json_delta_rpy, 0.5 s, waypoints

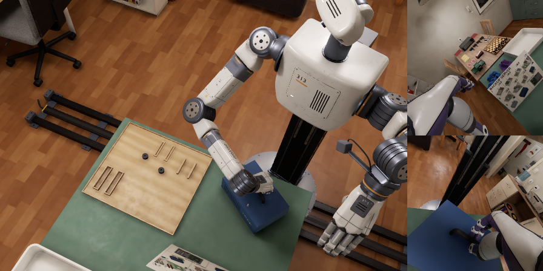R 350 1 128, 1 0 -100, -94 35 -1, 9, tips 14 34 125, 23 58 126, 6 58 125, -10 42 56, -22 42 51. L 522 259 603, 0 0 -100, -100 0 0, 96, tips 15 12 123, 21 -106 124, 4 -106 125, -13 -107 122, -28 -104 102. Base. Camera 954 171 1487, -42 -30 -86, -62 79 3

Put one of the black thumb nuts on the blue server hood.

{"right": {"position": {"x": 0.2, "y": -0.2, "z": -0.8}, "grip": 0.26, "thumb": {"thumb_x": 1.0, "thumb_y": -7.7, "thumb_z": -0.2}, "index": {"index_x": 0.0, "index_y": 9.0, "index_z": 0.0}, "middle": {"middle_x": 0.0, "middle_y": 9.0, "middle_z": 0.0}, "ring": {"ring_x": 0.0, "ring_y": -2.2, "ring_z": 6.3}, "little": {"little_x": 0.8, "little_y": -2.8, "little_z": 7.1}}, "left": {"position": {"x": 0.4, "y": 0.0, "z": -0.2}}, "base": {"forward": -0.1, "left": 0.1, "turn_left": 0.0}}
